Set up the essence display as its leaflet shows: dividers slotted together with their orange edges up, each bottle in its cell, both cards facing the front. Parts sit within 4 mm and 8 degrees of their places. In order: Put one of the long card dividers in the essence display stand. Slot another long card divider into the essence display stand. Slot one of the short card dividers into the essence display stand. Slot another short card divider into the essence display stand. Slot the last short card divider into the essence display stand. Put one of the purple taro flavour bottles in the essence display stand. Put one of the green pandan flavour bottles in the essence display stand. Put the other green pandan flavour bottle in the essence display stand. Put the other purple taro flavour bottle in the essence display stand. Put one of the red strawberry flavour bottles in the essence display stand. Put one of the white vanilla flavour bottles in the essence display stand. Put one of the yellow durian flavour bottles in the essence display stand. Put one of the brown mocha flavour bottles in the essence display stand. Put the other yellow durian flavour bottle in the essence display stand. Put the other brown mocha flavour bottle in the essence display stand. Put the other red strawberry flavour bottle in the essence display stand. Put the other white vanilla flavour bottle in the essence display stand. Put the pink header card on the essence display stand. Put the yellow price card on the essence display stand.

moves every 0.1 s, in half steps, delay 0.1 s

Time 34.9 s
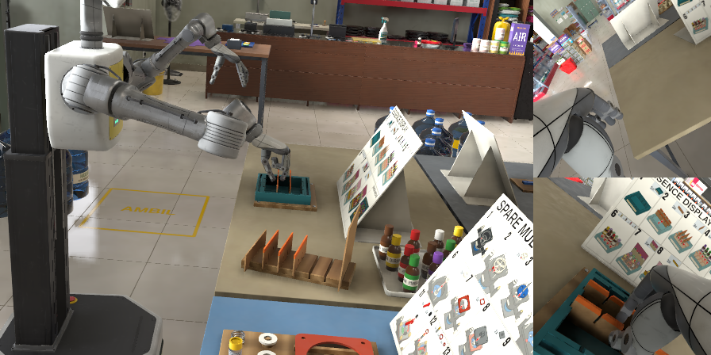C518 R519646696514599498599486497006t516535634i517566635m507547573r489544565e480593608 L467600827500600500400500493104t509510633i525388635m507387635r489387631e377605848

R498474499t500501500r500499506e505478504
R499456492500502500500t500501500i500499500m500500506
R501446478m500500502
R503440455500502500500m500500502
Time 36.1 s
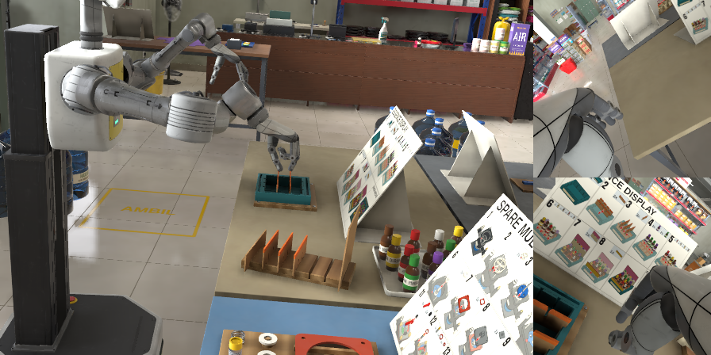C518 R523626654515599497598485489004t516536634i517565635m507547580r489543571e461575573 L467600827500600500400500493104t509510633i525388635m507387635r489387631e377605848

R512490388502506501500
R511492387502506501500
R511494387500508500500e431472445
R512496388500508500500
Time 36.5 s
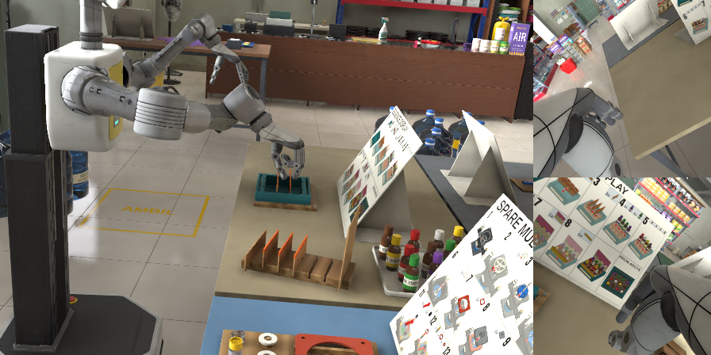C518 R525624631513599497598486484004t516536634i517565635m507547580r489543571e447571560 L467600827500600500400500493104t509510633i525388635m507387635r489387631e377605848

R512498388500508500500
R511504387500506500500
R511506387500506500500
R512508388500506500500
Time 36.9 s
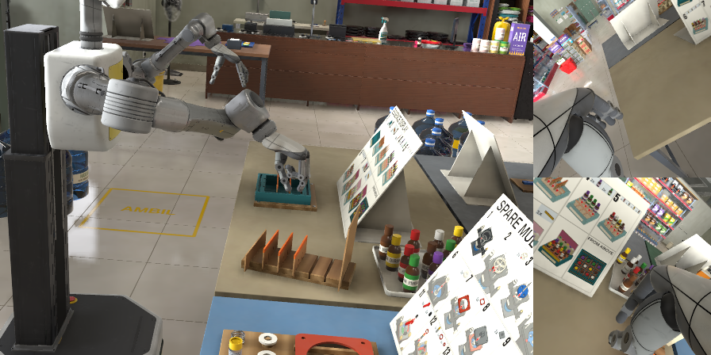C518 R528625608513599497597487479004t516536634i517565635m507547580r489543571e433567552 L467600827500600500400500493104t509510633i525388635m507387635r489387631e377605848

R513510391500506500500
R511516389500506500500e460488483
R510520391501506498500e465488487
R510528398501506498500e474492491
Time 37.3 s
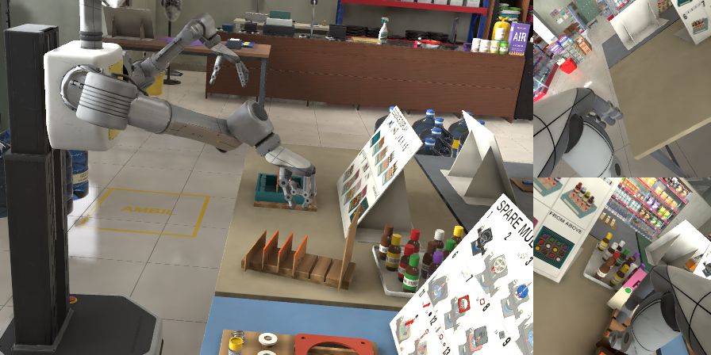C518 R531628586512599497596487476004t516536634i517565635m507547580r489543571e424564548 L467599827500600500400500493104t509510633i525388635m507387635r489387631e377605848

R506536413498506499500e485506494
R506538438
R503538465
R501528486
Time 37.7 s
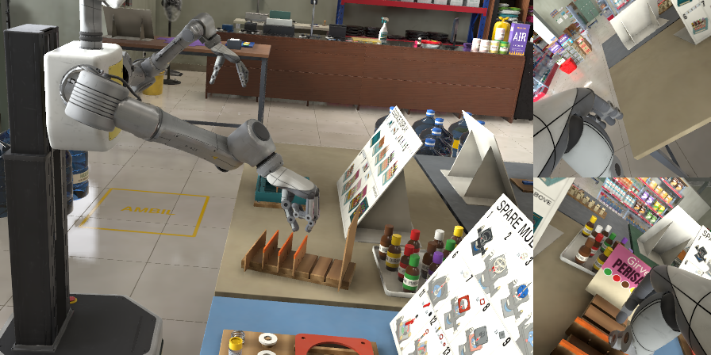C518 R532636572512599496595487473004t516536634i517565635m507547580r489543571e422565547 L467599827500600500400500493104t509510633i525388635m507387635r489387631e377605848

R498514496
hold
hold
hold
hold
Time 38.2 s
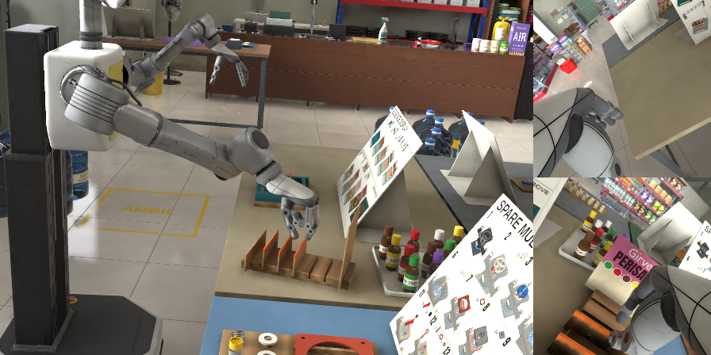C518 R532638572513599496595487473004t516536634i517565635m507547580r489543571e422566547 L467600827500600500400500493104t509510633i525388635m507387635r489387631e377605848

R499498502
hold
R498496503
hold
R499498502
hold
R498502499
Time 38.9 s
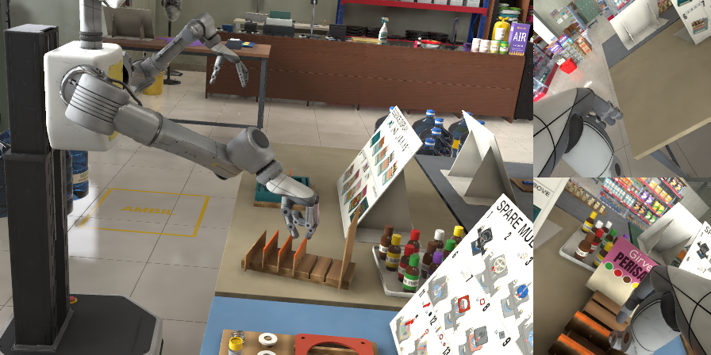C518 R532638572513599496595487473004t516536634i517565635m507547580r489543571e422566547 L467600827500600500400500493104t509510633i525388635m507387635r489387631e377605848

R498514499503500500500
R498528499t500501500i500498500
R498536499t501504500i501495500
R498534499
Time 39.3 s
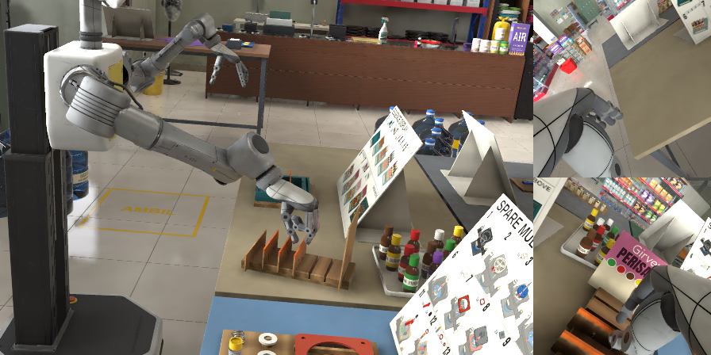C518 R532643572513599497595487473002t516537634i517563636m507547580r489543571e423569547 L467599827500600500400500493104t509510633i525388635m507387635r489387631e377605848

R498520499t501504500i501495500
Rt500504500i500495500
Rt500504500i500495500
Rt500504500
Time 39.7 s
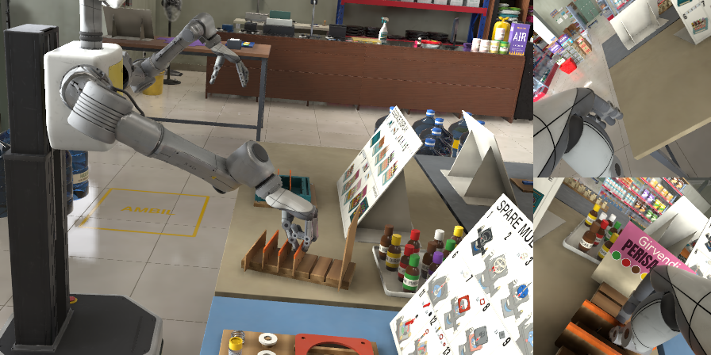C518 R532646572513599497595487473000t517541634i517558636m507547580r489543571e423570547 L467599827500600500400500493104t509510633i525388635m507387635r489387631e377605848

Rt500507498i501492497
R497496500t502521491i504477489m500500497r500501498
R497484500t504534482i507465480r500500497
R498468499t505538479i508463477m500500496r500500497
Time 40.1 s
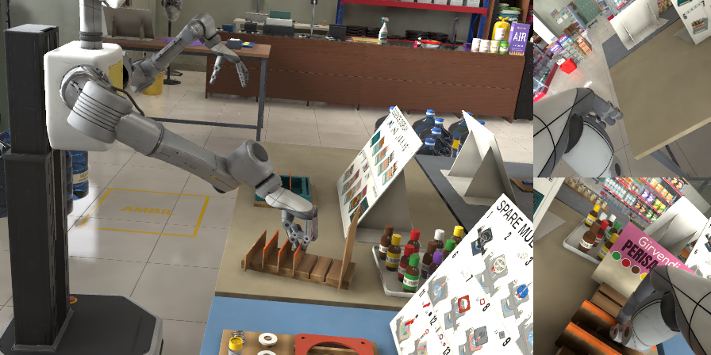C518 R532645572513599497595487473000t517543634i519556635m507547578r489544569e423570547 L467600827500600500400500493104t509510633i525388635m507387635r489387631e377605848

R498452499t505537480i507462477m500500497r500500497
R497444500t505537480m500500497r500500497
R499444502t505536480m500500497r500500497
R498454499t504536480i508462476m500500497r500501497
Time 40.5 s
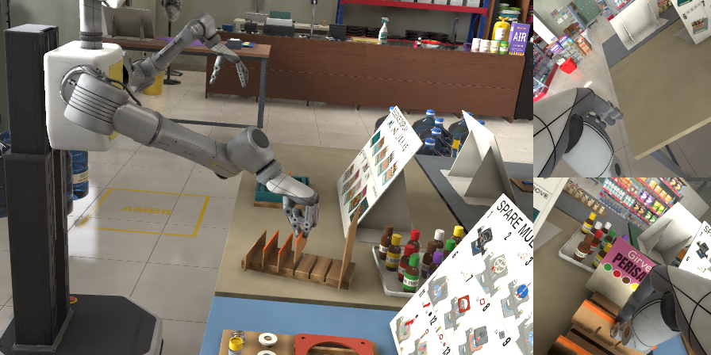C518 R532635572513599497595487473000t517544634i518556636m507547574r489544566e421565547 L467599827500600500400500493104t509510633i525388635m507387635r489387631e377605848

R498470499t504536480m500500497r500501497
Rt504536480m500500497r500501497
Rt505536480m500500497r500501497
Rt505536480m500500497
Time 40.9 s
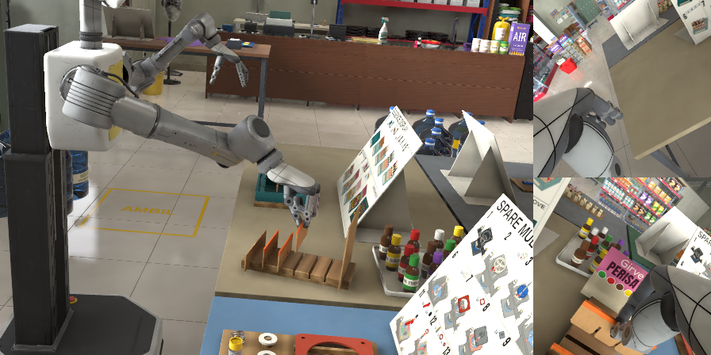C518 R532631572513599497595487473000t517544634i518556635m507547570r489545561e420564547 L467600827500600500400500493104t509510633i525388635m507387635r489387631e377605848

R499496502t505536480m500501498r500501498
R497478510500496500500t505536480m500501498r500501499
R496460522500488500500t505536480m500501499
R493450550500480500500t505536480
R491452577500474500500t505536480
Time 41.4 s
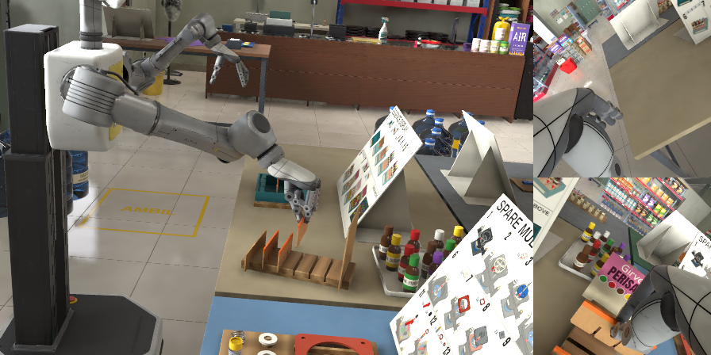C518 R532626575513599498597487478000t517544634i518556635m507548568r489546560e420562547 L467599827500600500400500493104t509510633i525388635m507387635r489387631e377605848

R491456597500468500500t504536480e514484508
R492466606502462501500t504536480
R491474607502460501500t504536480
R489480603502460501500t504536480
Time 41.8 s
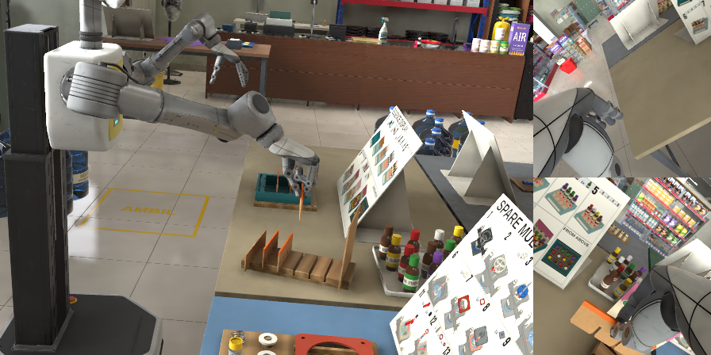C518 R531619595513599501599487501000t517544634i518556635m507548568r489546560e423560549 L467600827500600500400500493104t509510633i525388635m507387635r489387631e377605848

R491482597501460498500t504536480
R491486595503460500500t504536480
R492490593502460501500t504536480
R493492591502460501500t504536480
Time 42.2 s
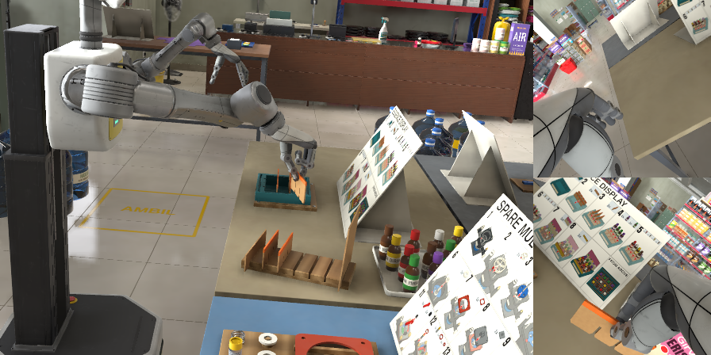C518 R529616615512599505595487529000t517544634i518556635m507548568r489546560e430560552 L467599827500600500400500493104t509510633i525388635m507387635r489387631e377605848

R492494589503460500500t504536480
R491494587503460500500t504536480e544498525
R491494587501460498500t504536480
R491496587500462500500t504536480
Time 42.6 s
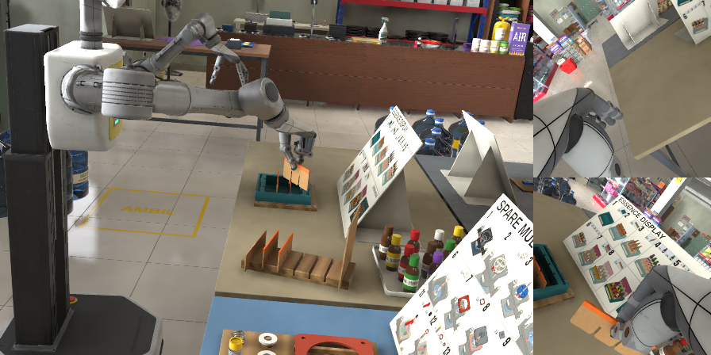C518 R528615634510599508583487555000t517544634i518556635m507548568r489546560e439560556 L467599827500600500400500493104t509510633i525388635m507387635r489387631e377605848

R491498587502460501500t504536480
R492500589502460501500t504536480
R492500589503460500500t504536480
R492502589501462498500t504536480
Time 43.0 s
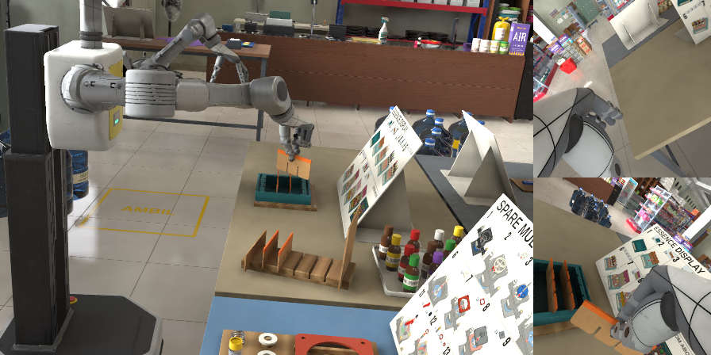C518 R527615653507599511564487576000t517544634i518556635m507548568r489546560e450562563 L467600827500600500400500493104t509510633i525388635m507387635r489387631e377605848

R492504593501462498500t504536480e560508554
R491506597500460500500t504536480
R490510599502460501500t504536480
R490514602502460501500t504536480
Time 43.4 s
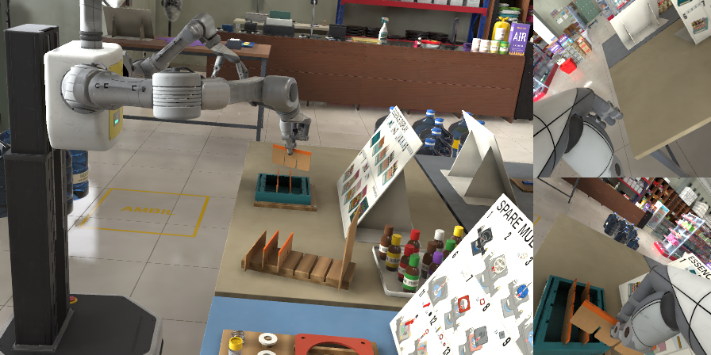C518 R526616673504599513540487590000t517544634i518556635m507548568r489546560e462565575 L467600827500600500400500493104t509510633i525388635m507387635r489387631e377605848

R491520605503462500500t504536480
R491526605501464498500t504536480e561530589
R492534593501468498500t504536480
R492538576501474498500t504536480
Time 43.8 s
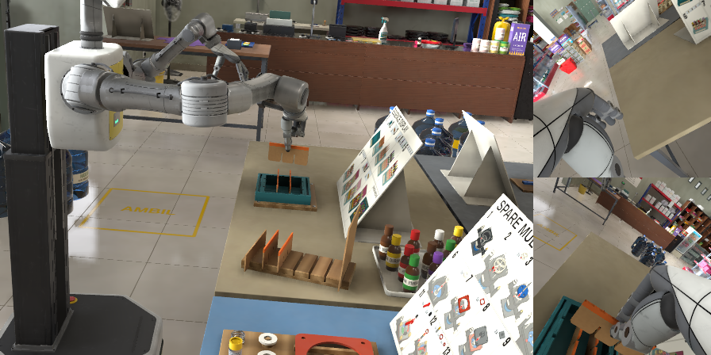C518 R524621694500599514515486598000t517544634i518556635m507548568r489546560e474571592 L467600827500600500400500493104t509510633i525388635m507387635r489387631e377605848

R493540547500484500500t504536480
R496538522500490500500t504536480
R498522506t504536480
Rt504536480
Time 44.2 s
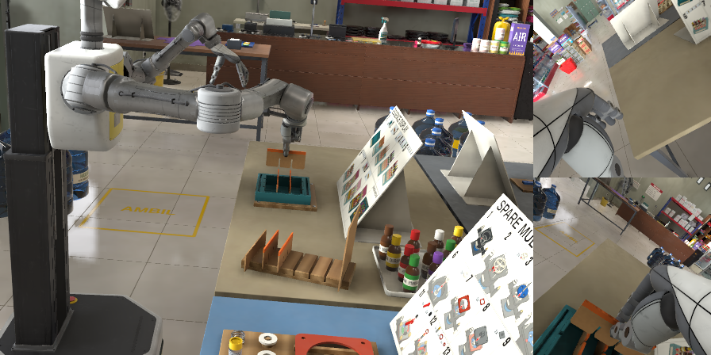C518 R524629703499599514504486599000t517544634i518556635m507548568r489546560e478577598 L467600827500600500400500493104t509510633i525388635m507387635r489387631e377605848

R497498498501500498500t504536480
Rt504536480
R497500498t504536480
R498508496t504536480
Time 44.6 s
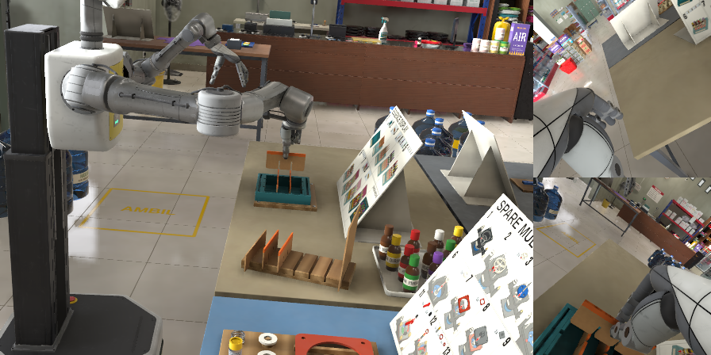C518 R524630704499599514503486599000t517544634i518556635m507548568r489546560e478577598 L467600827500600500400500493104t509510633i525388635m507387635r489387631e377605848

R496516495501500498500t504536480
R496522495t504536480
R495524496t504536480
R497530498t504536480
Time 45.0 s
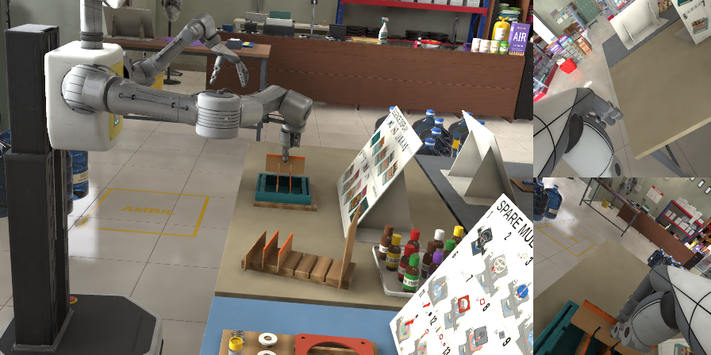C518 R523633703500599515503485599000t517544634i518556635m507548568r489546560e477580598 L467600827500600500400500493104t509510633i525388635m507387635r489387631e377605848

R498536499t504536480e502516507
R498540499t504536480
R498538499t504536480
R497538498t504536480
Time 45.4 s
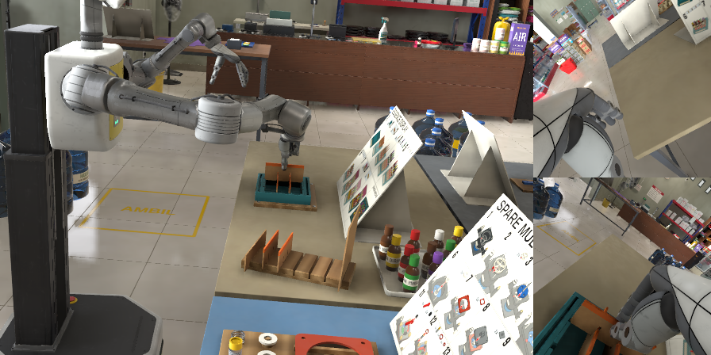C518 R523641703500599515503485599000t517544634i518556635m507548568r489546560e478583598 L467600827500600500400500493104t509510633i525388635m507387635r489387631e377605848

R497532498t504536480
R498520499t504536480
Rt504536480
Rt504536480
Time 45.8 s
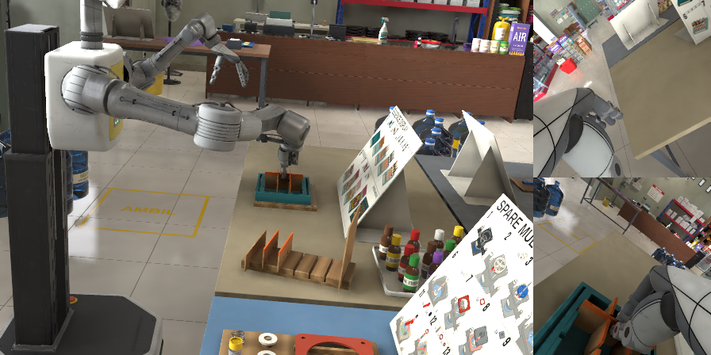C518 R523647703500599515503485599000t517544634i518556635m507548568r489546560e478586599 L467600827500600500400500493104t509510633i525388635m507387635r489387631e377605848

Rt504536480
Rt504536480
Rt504536480
Rt502519492i504479490
Rt500499500i500499500
Ri500501500
hold
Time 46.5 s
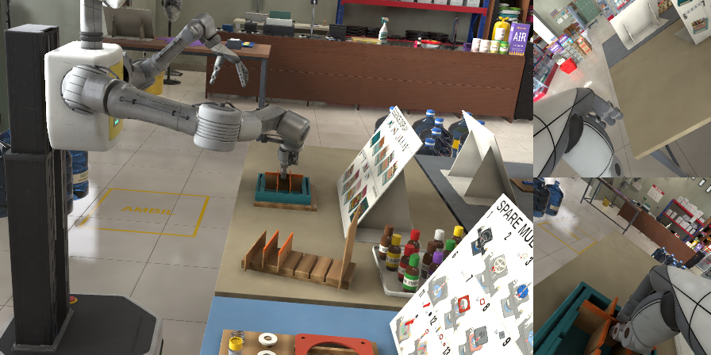C518 R523647703500599515503485599000t517542634i518557636m507548568r489546560e478586599 L467600827500600500400500493104t509510633i525388635m507387635r489387631e377605848

Rt500500499i500500499
Ri500501500
Rt499496500i499505500m500500501
Rt499493500i499508499m500501504r500498505
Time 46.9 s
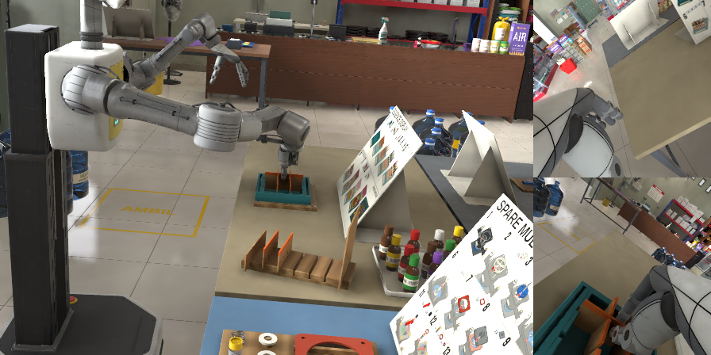C518 R523647703500599515503485599000t517540633i518559636m507549568r489546560e478586599 L467600827500600500400500493104t509510633i525388635m507387635r489387631e377605848

Rt499493501m500500505r500497507
Rt500498501i500504500m500498508r500497507
R497488498i500501501m500499505r500499506
R497472498m500501504r500500504
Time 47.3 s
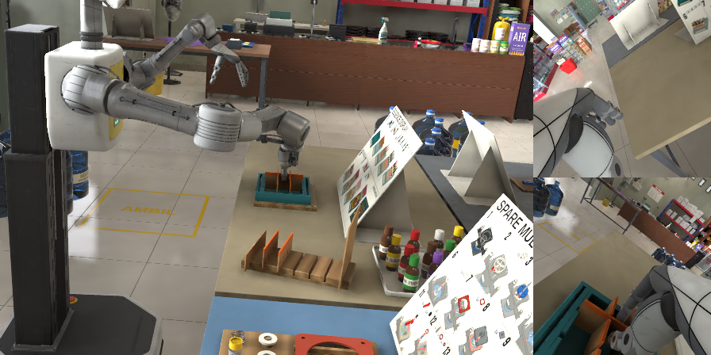C518 R523646703500599515503485599005t516535634i517566635m507547576r489543568e477586599 L467600827500600500400500493104t509510633i525388635m507387635r489387631e377605848

R499456492500504500500m500500502r500500503
R499444477500510500500m500500502r500500502
R500440453500518500500e482454457
R498444424500526500500m500500502e465448432
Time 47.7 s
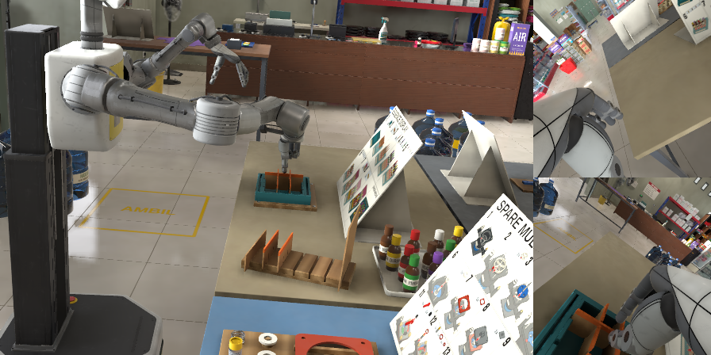C518 R523636699501599515510485598004t516536635i517565636m507548578r489543571e475579593 L467600827500600500400500493104t509510633i525388635m507387635r489387631e377605848

R498452404500532500500
R498464394500536500500
R498474394500538500500m500499501
R500480398502538501500
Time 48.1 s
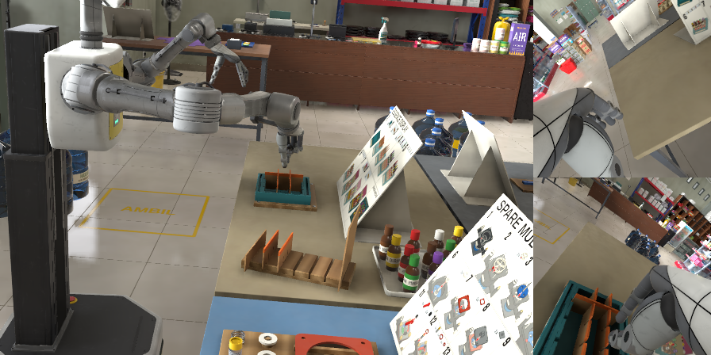C518 R523628679505599514534485593004t516536635i517565636m507547580r489543571e464571576 L467600827500600500400500493104t509510633i525388635m507387635r489387631e377605848

R499484403500538503500
R499486406499538502500
R498488407498540499500e444484452
R499490410500538500500
